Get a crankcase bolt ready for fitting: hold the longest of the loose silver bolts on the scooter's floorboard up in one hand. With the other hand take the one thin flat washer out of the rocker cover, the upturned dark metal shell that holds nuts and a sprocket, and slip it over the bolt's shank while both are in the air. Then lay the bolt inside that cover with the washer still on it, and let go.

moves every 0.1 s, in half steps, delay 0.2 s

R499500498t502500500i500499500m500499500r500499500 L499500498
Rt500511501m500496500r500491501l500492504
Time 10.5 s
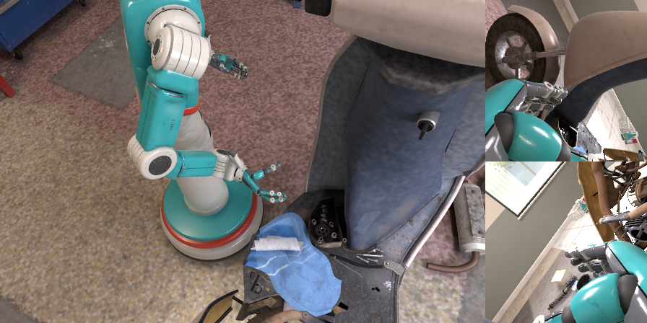C556 R503681359598483507510518402064t510492581i514569582m503570583r492570580l481569568e438648359 L476674446537483409414457473063t510508581i514431582m503430583r492430580l481431568e415635487

Rt500521501i500498500r500483502l498490505
Rt499528500i500495500r499482501l497484505
Rt502534495i500494501r499483498l498484503
Rt504532490r500483496l501484501
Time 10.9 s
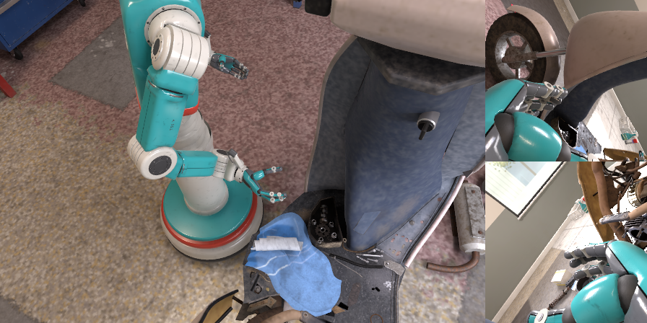C556 R503681358598483507510518402050t510507583i514567582m503566583r492557582l480560572e438648359 L476674446537483409414456473063t510508581i514431582m503430583r492430580l481431568e415635487

Ri500498500r501484495l504485499
Rr502485493l506486497
Rr502486491l506487496
Rr502488490l505487494
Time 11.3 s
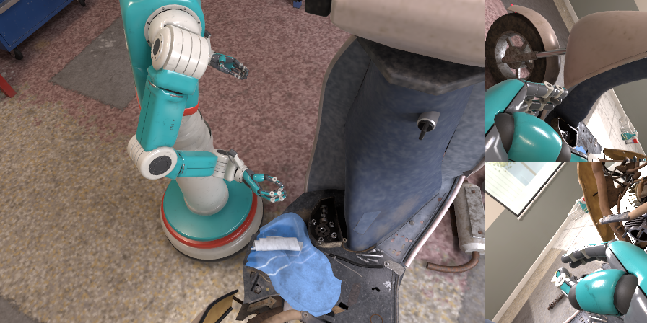C556 R503681358598483507510518402012t514542574i514562583m503566583r492536577l481539573e438648359 L476674446537483409414456473063t510508581i514431582m503430583r492430580l481431568e415635487

Rr501489489l504489493
Rr501491488l503492494
Rr501494489l503496495
Rr501497491l502498496
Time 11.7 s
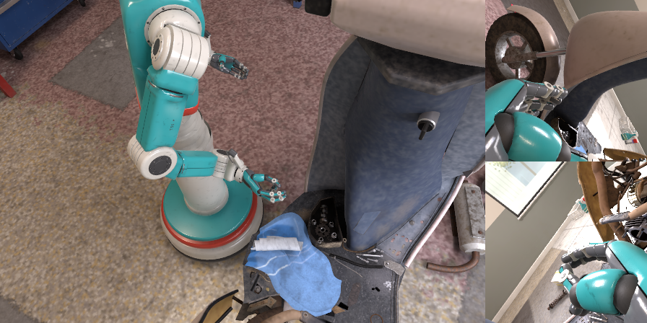C556 R503681358598483507510518402010t514544573i514562583m503566583r494520564l487523566e438648359 L476674446537483409414456473063t510508581i514431582m503430583r492430580l481431568e415635487

Rr500499493l502499496
Rr500500494l502499496
R497498499r500501495l502499496
Rr500502495l502499496
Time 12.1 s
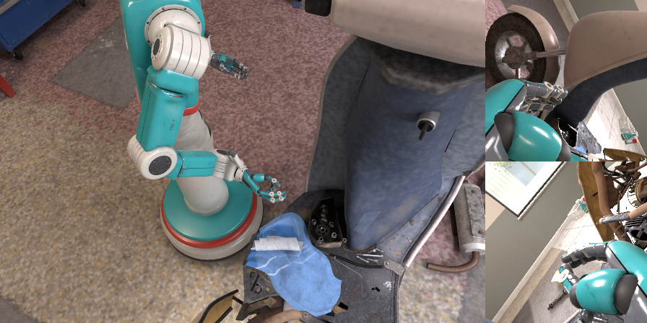C556 R503681358598483507510518402010t514544573i514562583m503566583r495516553l488519560e438648359 L476674446537483409414456473063t510508581i514431582m503430583r492430580l481431568e415635487

Rr500502495l501500496
Rr499502496l501500496
Rr499503496l501500496
Rr499503496l501500495
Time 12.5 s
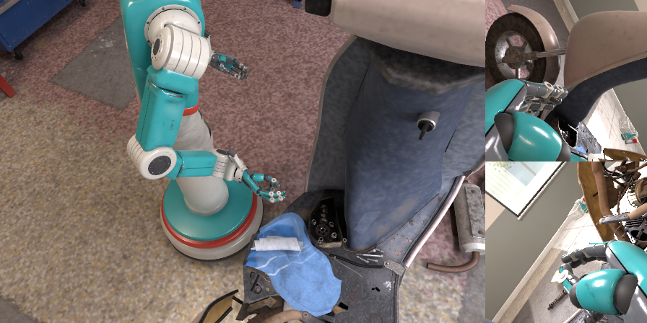C556 R503680358598483507510518402010t514544573i514562583m503566583r495518546l489518554e437647359 L476674446537483409414456473063t510508581i514431582m503430583r492430580l481431568e415635487

R507502500497496502500r500503496l501501495
R522508505491488508500r500503497l501501496
R541516512483476518500r500503497l501501496
R558524520474464526500l500501496e530508488
R572532523461454532500l500501496e538508485
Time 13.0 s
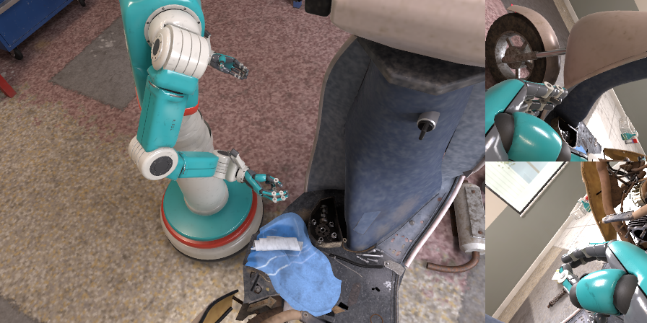C556 R505681359598485511513515402010t514544573i514562583m503566583r494523540l489518548e439648358 L476674446537483409414456473063t510508581i514431582m503430583r492430580l481431568e415635487

R580538525448446538500l500502496e549508480
R582544521437442543500l500502496e558504475
R577546510428438544500l500502496e564500473
R569546494422436545500l500502497
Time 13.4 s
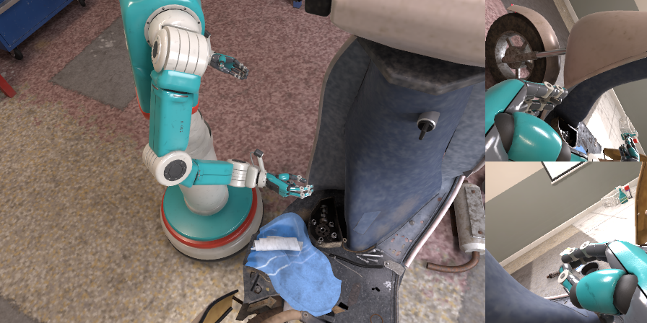C556 R520689365590515541542496409010t514544573i514562583m503566583r494525539l488520543e447649354 L476674446537483409414456473063t510508581i514431582m503430583r492430580l481431568e415635487

R560542476418438546500l499503497
R550532456418442546500l499503497
R538522437422446545500 L498498501
R528510425428452544500e558476479
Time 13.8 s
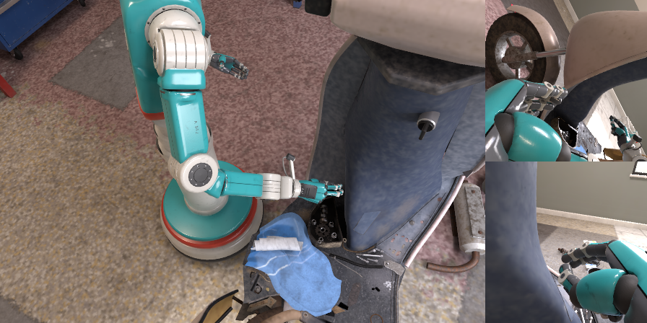C556 R534700364554567551581474448010t514544573i514562583m503566583r494525538l487523538e461648349 L476674446537483409414456473063t510508581i514431582m503430583r492430580l481431568e414635487

R519496422439460542500e549476483
R510486427450466537500e541476486
R504482436459474533500e533478488
R499484451471482526500e526482493
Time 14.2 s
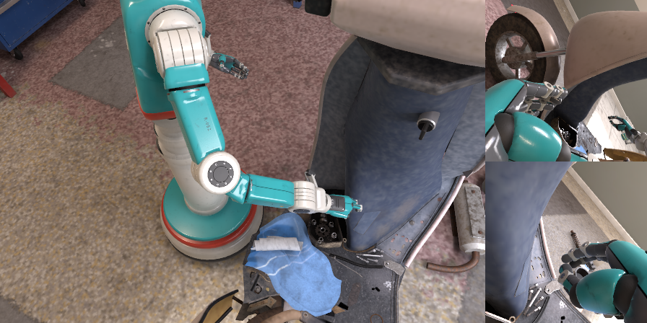C556 R540703349514597519599488491010t514544573i514562583m503566583r494525538l486525536e473643344 L476674446537483409414456473063t510508581i514431582m503430583r492430580l481431568e414635487

R497486469482488516500e516488495
R498492485
hold
hold
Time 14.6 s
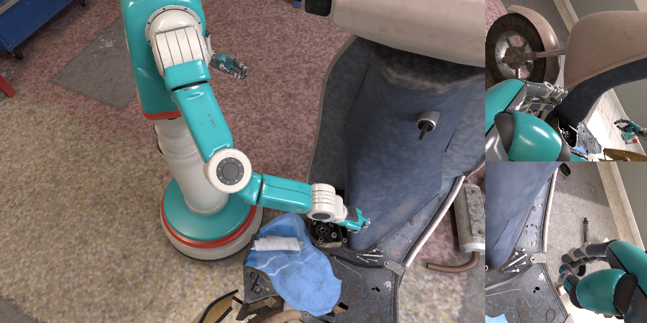C556 R540700338494600497600506507010t514544573i514562583m503566583r494525538l486525536e478640342 L476674446537483409414456473063t510508581i514431582m503430583r492430580l481431568e414635487

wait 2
R497498502
R498498504
hold
R498498501
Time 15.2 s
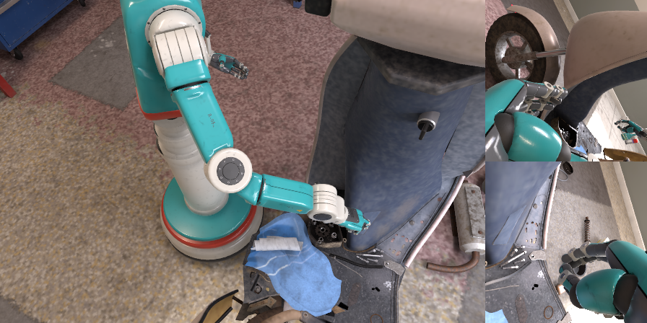C556 R540700337493600497599507508010t514544573i514562583m503566583r494525538l486525536e478639342 L476674446537483409414456473063t510508581i514431582m503430583r492430580l481431568e414635487

hold
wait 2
R498506501e501508502 L497508499e504508502
R497518499e501520502 L497520499e509518506
R497530499498500501500e500534500 L498532501e511528510
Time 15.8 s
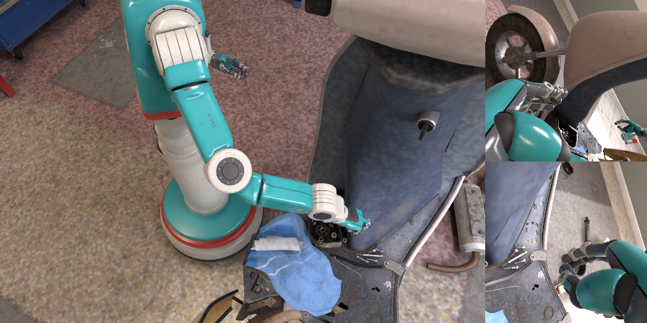C556 R540700337493600497599507508010t514544573i514562583m503566583r494525538l486525536e478639342 L476674446537483409414456473063t510508581i514431582m503430583r492430580l481431568e414635487

R498542501e503542501 L498542501e510538508
R498552501e505548504 L500550500e512546504
R498552501e506548506 L500552500e511548502
R497546499e504544502 L498548501e509544504
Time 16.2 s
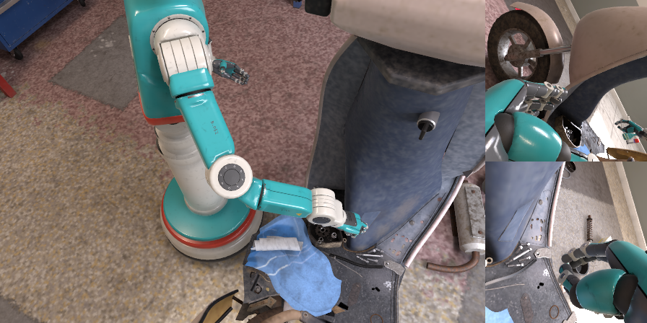C556 R540707337493600496599508507010t514544573i514562583m503566583r494525539l486525536e478646342 L476680446537483409414456473063t510508581i514431582m503430583r492430580l481431568e416641489

R497542499e503542501 L497544499e508540505
R497538499e502540499 L497538499e506538506
R498538501e503540498 L498538501e506538506
R500540500e504540500 L498540501e508540505
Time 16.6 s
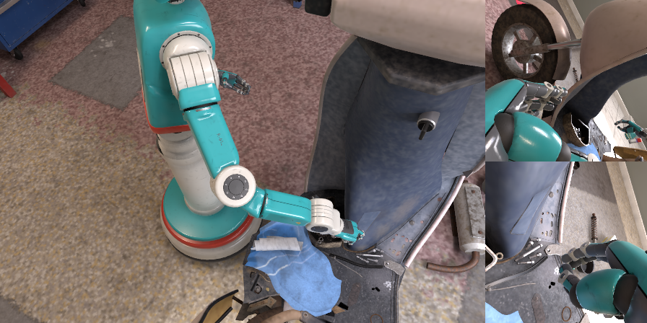C556 R540717337493600496599508508010t514544573i514562583m503566583r494525538l486525536e479655342 L476691446537483409414456473063t510508581i514431582m503430583r492430580l481431568e418650489

R500538500e503540498 L500540500e508538505
R498536501e501540497 L500538500e506538506
R498540501e502542499 L498542501e507540503
R497542499e503542501 L497542499e507540503
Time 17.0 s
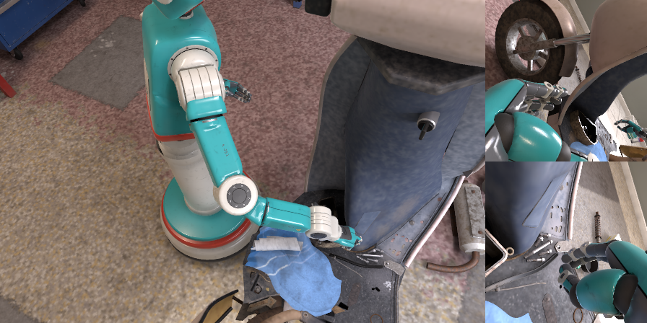C556 R540726337493600496599508507010t514544573i514562583m503566583r494525538l486525536e479664342 L476699446537483409414456473063t510508581i514431582m503430583r492430580l481431568e420658490

R498538501e504540500 L497540499e508540505
R498536501e503538498 L498538501e508538505
R500536500e503538498 L500538500e508538505
R500530500e501536494 L500532500e507534507
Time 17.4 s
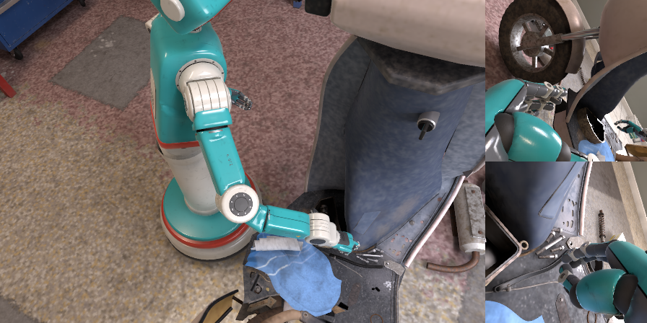C556 R540735337493600496599508508010t514544573i514562583m503566583r494525538l486525536e479672341 L476708446537483409414456473063t510508581i514431582m503430583r492430580l481431568e421667491

R500518500e497528492 L500520500e506524510
R500506500502500499500e498514494 L498508501e505512508
hold
hold
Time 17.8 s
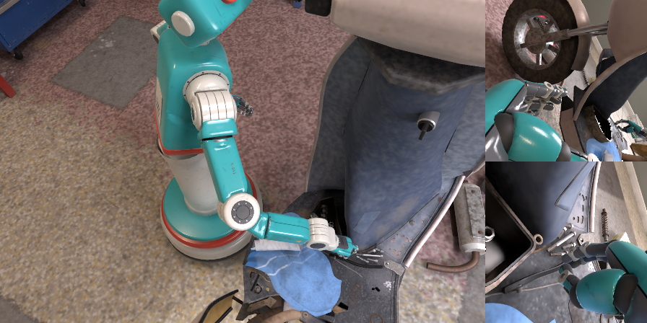C556 R540741337493600496599508508010t514544573i514562583m503566583r494525538l486525536e478679340 L476715446537483409414456473063t510508581i514431582m503430583r492430580l481431568e422674492

hold
hold
R499508503
R500518504
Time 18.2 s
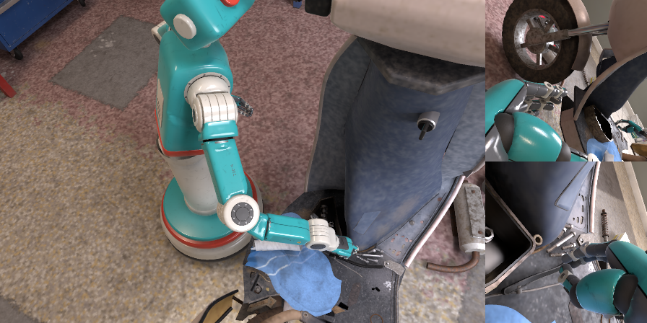C556 R540741337493600497599507508010t514544573i514562583m503566583r494525538l486525536e478679340 L476715446537483409414456473063t510508581i514431582m503430583r492430580l481431568e422674493

R502526503
R502532503
R502532503
R502530506
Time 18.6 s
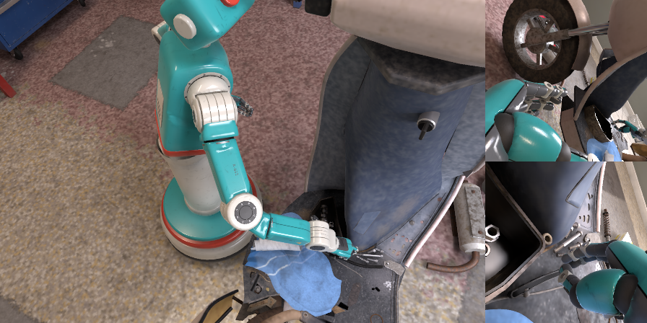C556 R541746338493600497599507508010t514544573i514562583m503566583r494525538l486525536e480681342 L476715446537483409414456473063t510508581i514431582m503430583r492430580l481431568e422674493

R500522504
R501516502
R501512502
R498508501
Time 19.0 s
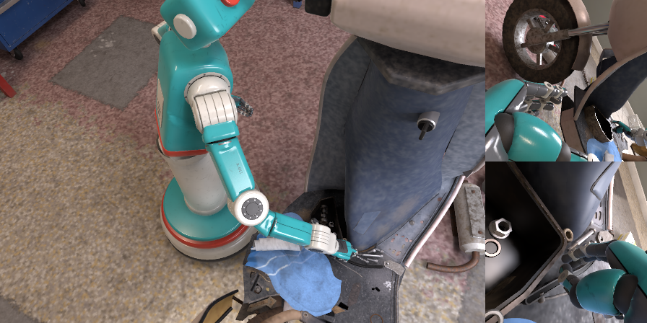C556 R541751339493600497599507508010t514544573i514562583m503566583r494525538l486525536e483685346 L476715446537483409414456473063t510508581i514431582m503430583r492430580l481431568e422674493

R498506501
R498506501
hold
R497502499
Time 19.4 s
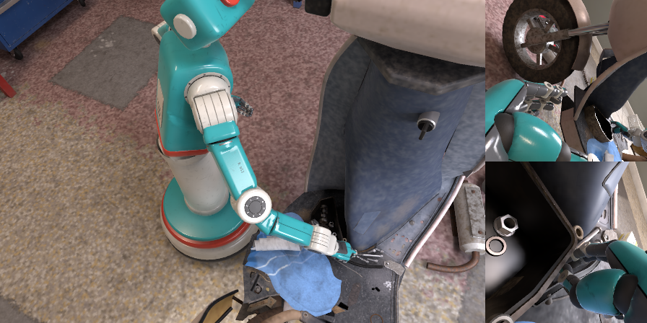C556 R541754339493600497599507508010t514544573i514562583m503566583r494525538l486525536e485686348 L476715446537483409414456473063t510508581i514431582m503430583r492430580l481431568e422674493

hold
hold
R497500495m499499502
R494498490498500501500i500499501
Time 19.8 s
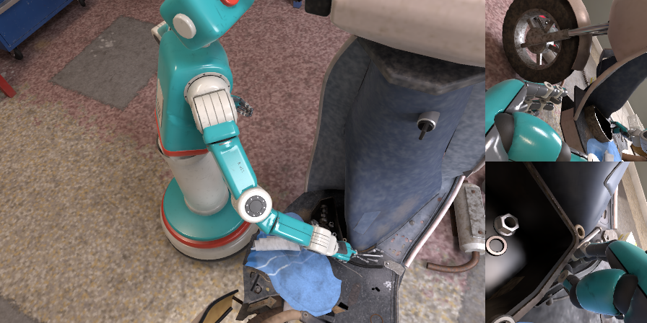C556 R541754339494600497599507508010t514544573i514562583m503566582r494525538l486525536e485686348 L476715446537483409414456473063t510508581i514431582m503430583r492430580l481431568e422674493

R489496483i500499500
R485498481m498498501
R485500481m499497500
R488500481i500501500m499497498
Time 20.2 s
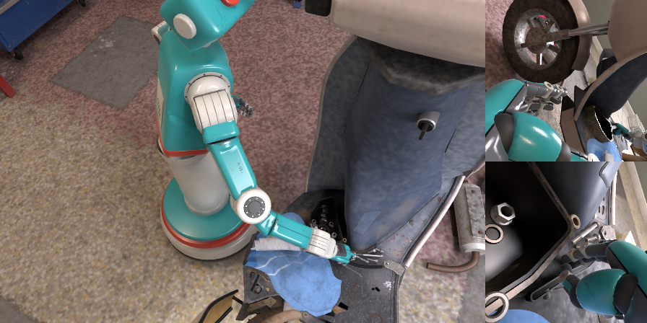C556 R540753336494600496599507508010t514544573i514561583m502566584r494525538l486525536e485685347 L476715446537483409414456473063t510508581i514431582m503430583r492430580l481431568e422674493

R490500485m500498498
R494498490m501500497
Rm501502500
R496498498
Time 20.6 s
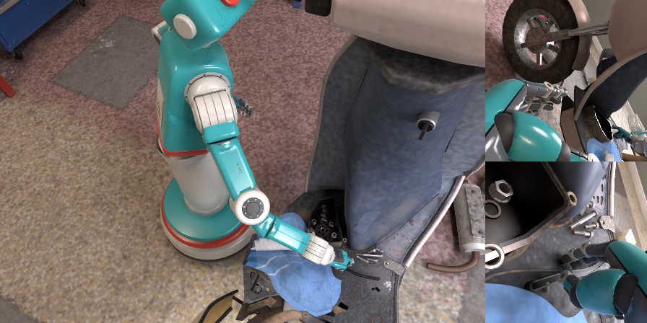C556 R538754333493600496599507508009t514544573i514561583m502564582r494525538l486525536e484685347 L476715446537483409414456473063t510508581i514431582m503430583r492430580l481431568e422674493

R497498499
Rm500500501
Ri500502501m500502501
Ri500504500
Ri500506499m500501500
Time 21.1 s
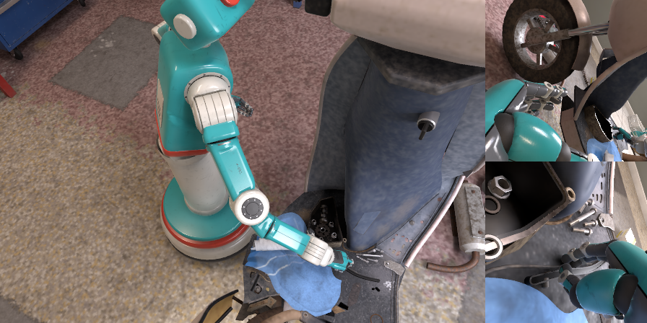C556 R538753332493600496599507508011t514544573i514563583m502566583r494525538l486525536e484685347 L476715446537483409414456473063t510508581i514431582m503430583r492430580l481431568e422674493

Ri500507498
hold
Ri500503499
hold
hold
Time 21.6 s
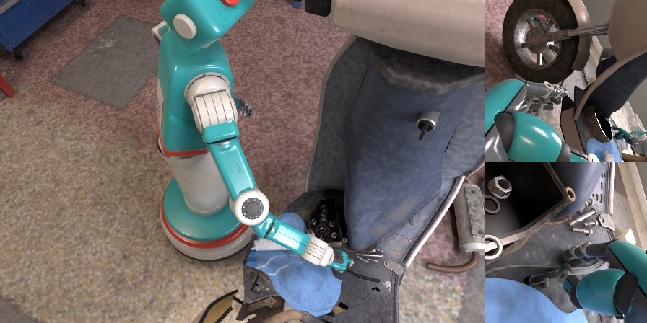C556 R538753332493600496599507508015t514544573i514571581m502567583r494525539l486525536e484685347 L476715446537483409414456473063t510508581i514431582m503430583r492430580l481431568e422674493

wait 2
R496498498
R494498494
R491496489
R488494489
R494486494
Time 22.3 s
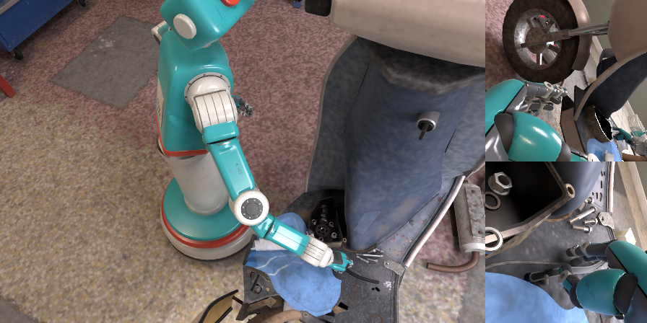C556 R537753331493600496599507508016t514544573i514571581m502567583r494525538l486525536e484685346 L476715446537483409414456473063t510508581i514431582m503430583r492430580l481431568e422674493

R504478502
R518478513497502499500
R529482519
R536490527494502499500
